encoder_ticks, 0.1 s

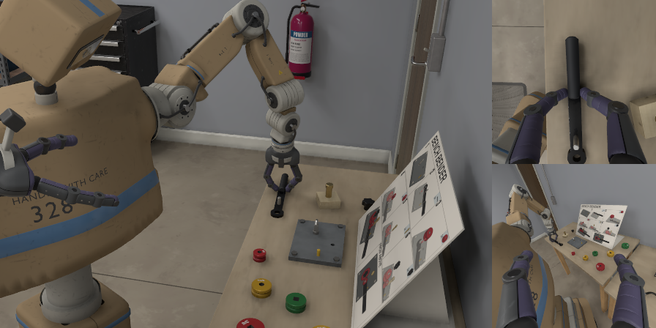R joints 78 52 -17 145 -58 22 -128, 267 -77 1246, 14 95 -30, 94 -22 -27, 126, tips 0 -74 146, 0 74 147. L joints 9 124 -61 121 -40 -3 -46, 107 629 878, -13 23 -97, 86 52 1, 17, tips 0 17 147, 0 -16 148. Torso joints 485. Base. Camera 900 -466 1599, -58 69 -43, 76 65 1
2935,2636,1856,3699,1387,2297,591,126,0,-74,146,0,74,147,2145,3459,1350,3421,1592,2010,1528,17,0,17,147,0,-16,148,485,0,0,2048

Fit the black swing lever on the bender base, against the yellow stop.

2935,2636,1857,3699,1387,2297,591,126,0,-74,146,0,74,147,2145,3458,1349,3421,1592,2010,1528,0,0,-10,132,0,23,123,485,0,0,2048
